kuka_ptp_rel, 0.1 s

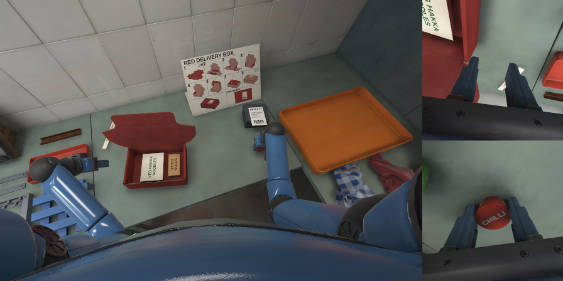R joints 10 8 79 2 -78 -10, 519 -288 20, 18 0 -98, 0 100 0, 46. L joints 44 0 111 24 -98 -35, 426 420 160, 42 -16 -89, 0 98 -18, 40. Torso joints 780. Base. Head -5 61. Camera 96 -5 888, 49 -4 -87, -8 -100 0

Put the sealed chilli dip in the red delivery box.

R: PTP_REL {A1 -0.04, A2 -0.59, A3 5.80, A4 -0.05, A5 -5.17, A6 0.21}
R: GRIP(40.8)
L: PTP_REL {A1 0.09, A2 -0.03, A3 0.01, A4 0.05, A5 -0.01, A6 -0.08}
